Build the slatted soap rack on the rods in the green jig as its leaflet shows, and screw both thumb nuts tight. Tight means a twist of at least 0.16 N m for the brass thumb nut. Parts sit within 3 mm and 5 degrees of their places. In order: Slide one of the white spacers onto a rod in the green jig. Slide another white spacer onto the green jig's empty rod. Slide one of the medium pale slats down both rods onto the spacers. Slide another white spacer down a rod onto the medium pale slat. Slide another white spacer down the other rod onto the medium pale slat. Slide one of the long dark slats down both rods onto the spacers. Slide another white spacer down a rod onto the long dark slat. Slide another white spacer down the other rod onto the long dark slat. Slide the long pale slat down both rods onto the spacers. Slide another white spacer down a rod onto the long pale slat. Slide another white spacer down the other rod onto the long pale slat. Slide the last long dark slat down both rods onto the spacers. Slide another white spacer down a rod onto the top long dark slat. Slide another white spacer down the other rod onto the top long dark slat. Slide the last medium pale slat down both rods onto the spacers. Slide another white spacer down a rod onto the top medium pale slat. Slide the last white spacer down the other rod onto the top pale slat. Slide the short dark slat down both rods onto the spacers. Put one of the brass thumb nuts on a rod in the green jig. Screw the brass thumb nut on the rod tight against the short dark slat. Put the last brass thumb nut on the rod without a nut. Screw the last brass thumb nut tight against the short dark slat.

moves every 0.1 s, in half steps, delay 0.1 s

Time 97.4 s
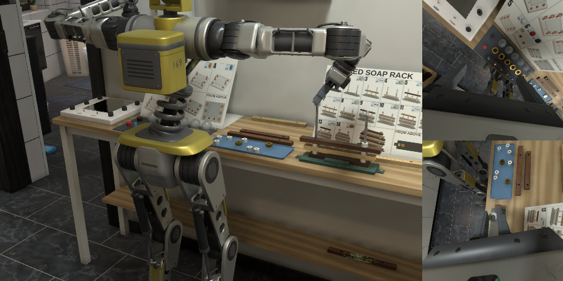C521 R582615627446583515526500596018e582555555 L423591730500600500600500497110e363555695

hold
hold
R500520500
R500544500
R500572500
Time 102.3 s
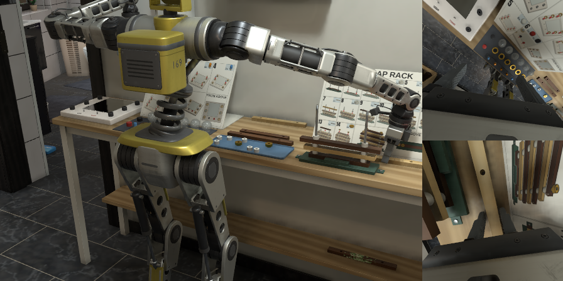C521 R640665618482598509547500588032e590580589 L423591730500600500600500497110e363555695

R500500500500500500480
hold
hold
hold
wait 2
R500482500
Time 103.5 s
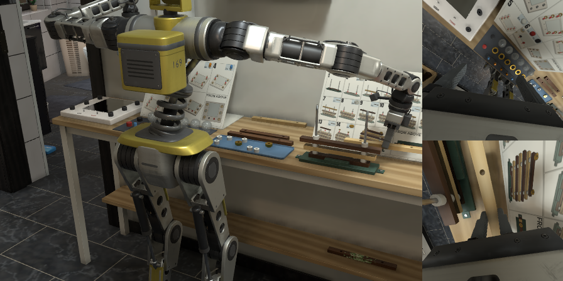C521 R639650618482598509547500588023e591572580 L423591730500600500600500497110e363555695

R441416504
R437416504501502503500
R435416504
R435416504499502502500
R435418504499502502500
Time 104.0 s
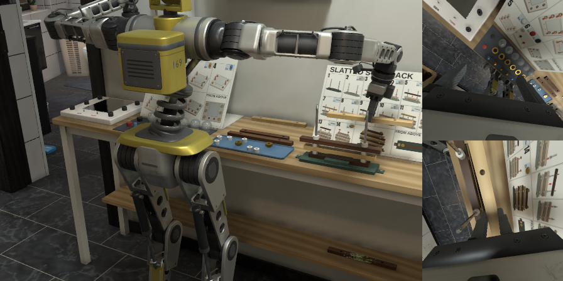C521 R622626619483598510549500587023e586559562 L423591730500600500600500497110e363555695

R435422499501502503500e476482456
R432432480501502503500e466484449
R430444460499502502500
R430452446499502502500
R434458442
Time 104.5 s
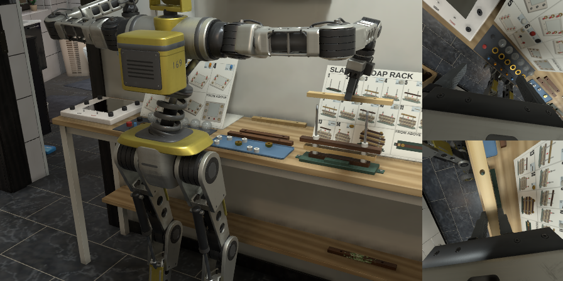C521 R604608614483598510551500586023e577553549 L423591730500600500600500497110e363556695

R449470453501502503500
R466482469
R484492486
hold
R500498500
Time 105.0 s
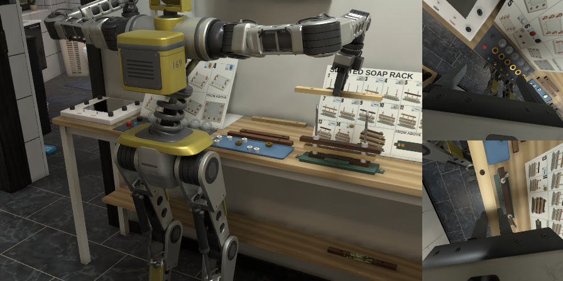C521 R594602605482598510552500586023e565548538 L423591730500600500600500497110e363556695

hold
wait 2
R509514513
R518528528
R524538539
R527540543
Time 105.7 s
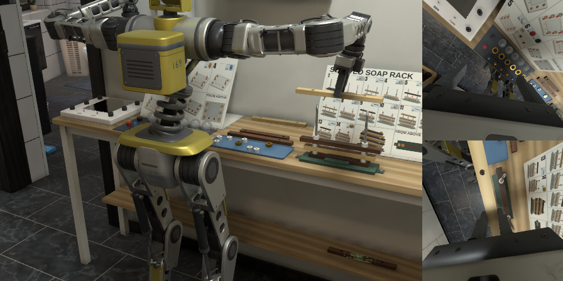C521 R595605608482598510552501586023e568549540 L423591730500600500600500497110e363556695

R523536537501500498500
R518528528
R510520516
R504514506
R502510501
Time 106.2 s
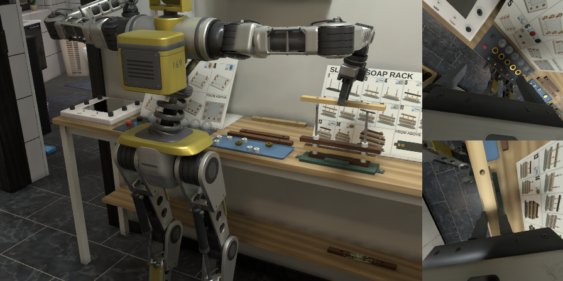C521 R601614616482598511552500586023e576552548 L423591730500600500600500497110e363556695

R502510501
R500512500
R500514500
hold
hold
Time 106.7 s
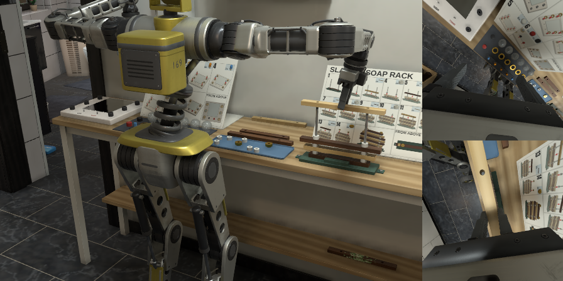C521 R601617616483598511552500586023e576552548 L423591730500600500600500497110e363556695

hold
R500518500
R500540500
R500564500
R500582500
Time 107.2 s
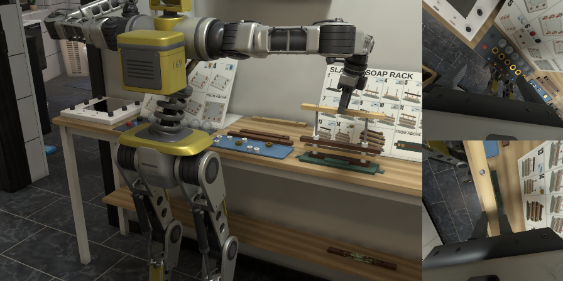C521 R601622616482598511552500586023e577552549 L423591730500600500600500497110e363556695

R500586500
R500574500
R500546500
R501522498
hold
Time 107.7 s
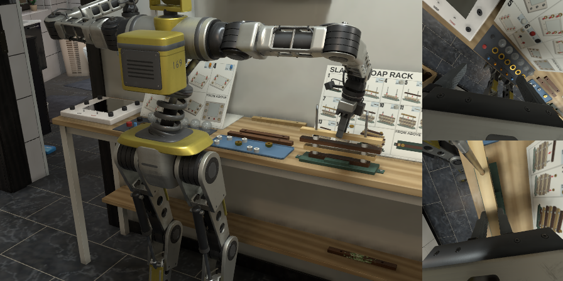C521 R601641616482598511552500586023e581555554 L423591730500600500600500497110e363556695

hold
hold
R499500502500500500515
R499500502500500500509
hold
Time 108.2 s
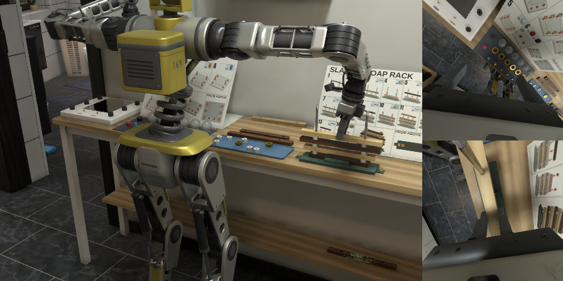C521 R601642616483598511552500586038e581555554 L423591730500600500600500497110e363556695

hold
R500494500
R500484500
R487474499
R469470497503498503500e483494475
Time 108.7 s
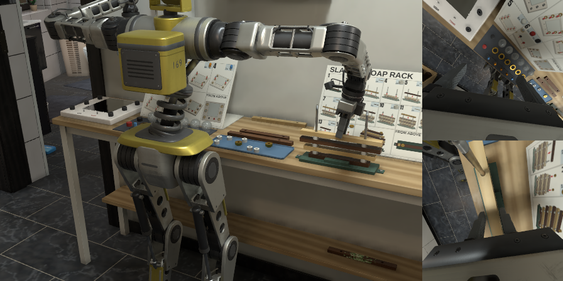C521 R601640616483598511552500586032e581554554 L423591730500600500600500497110e363556695

R443474494503494508496
R416488493504492511500
R399498490506492511500
R396498493506490511500
R396498493506490511500
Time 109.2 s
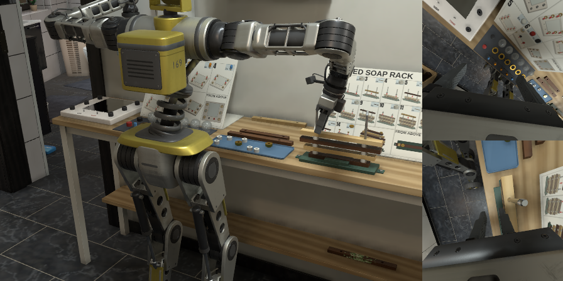C521 R577636615473595514545500589028e574550546 L423591730500600500600500497110e363556695

R396500493505490513500
R404506503505492513500
R417514524505492513500
R429524549505490513500
R441532568505490513500
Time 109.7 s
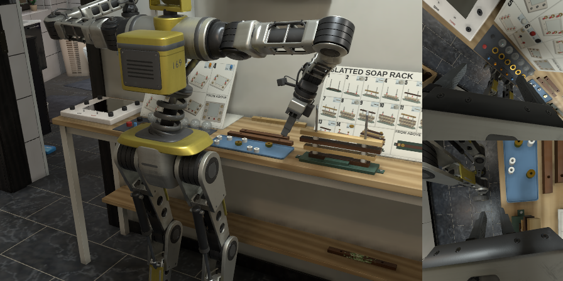C521 R554638618463591515538500592028e574549546 L423591730500600500600500497110e363556695

R448536577505490513500
R449538580503492512500
R451538579504492511500
R451536579506492511500e531552593
R457530566505492509500e519542583
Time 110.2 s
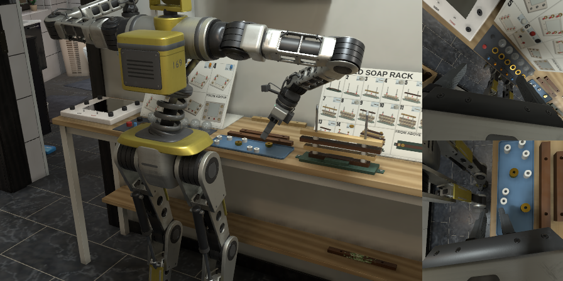C521 R540648639451586515530501595028e588566568 L423591730500600500600500497110e363556695

R472520547504494506500
R484512526
hold
hold
hold
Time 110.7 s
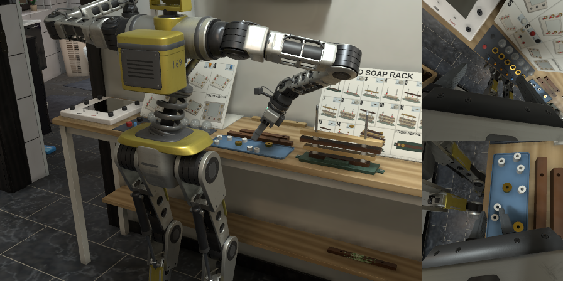C521 R534652648447583515527500596028e591573582 L423591730500600500600500497110e363555695

hold
hold
R500514500
R498528499499498502500
R499538497
R500540500
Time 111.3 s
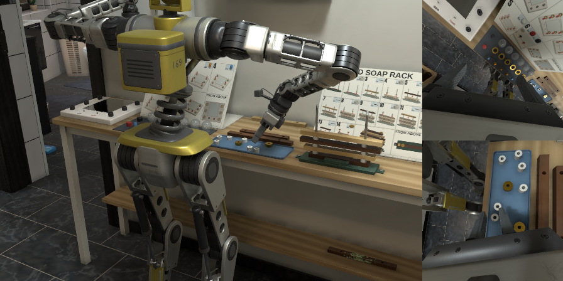C521 R534655648446583514526500597028e591574583 L423591730500600500600500497110e363555695

R500530500
R500518500
R500508500
hold
hold
